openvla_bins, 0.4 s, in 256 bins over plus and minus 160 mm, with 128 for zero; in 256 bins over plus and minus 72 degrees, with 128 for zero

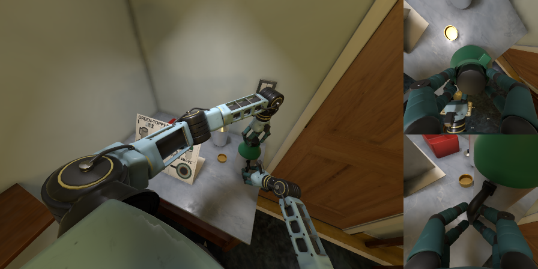R 228 194 682, -31 -1 95, 90 -31 30, 6, tips 19 -11 132, 19 11 131, -19 11 131, -19 -11 131. L 250 25 648, 0 71 71, 94 -25 25, 52, tips 18 34 131, 19 -34 131, -19 -34 131, -19 34 131. Base. Head 40 45. Camera 733, 0 -70 -71

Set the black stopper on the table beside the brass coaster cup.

128 128 128 128 128 128 14 128 128 128 128 128 128 128 128 128 128 128 128 128 128 129 128 177 176 97 128 125 128 128 132 128 128 132 128 128 124 128 128 128 128 128 128
